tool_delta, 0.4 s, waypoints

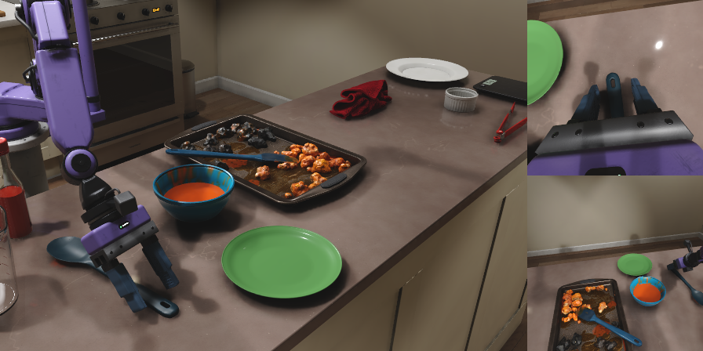R -158 542 643, 51 77 -38, -60 0 -80, 56. Camera 570, 1 47 88, 100 -1 0

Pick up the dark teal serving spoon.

R461497467500500500500
